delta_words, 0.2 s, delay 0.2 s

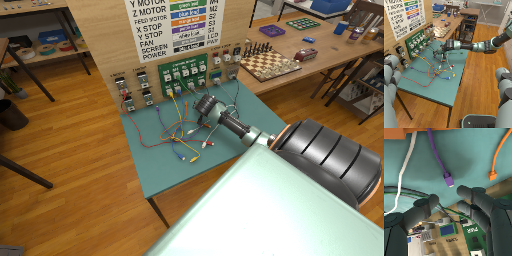R 62 625 627, 2 73 69, -95 -20 24, 23, tips 0 -21 146, 12 20 147, -12 20 147. L -351 192 113, 70 29 65, 68 0 -73, 126, tips 0 75 145, 12 -74 147, -12 -74 147. Base. Camera 686, 0 78 62, 100 0 0

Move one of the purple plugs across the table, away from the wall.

R left 1 down 8 away 6 tipaway 1 cw 2t500500499i500500500m500500500 L right 0 tipaway 0 B500500500
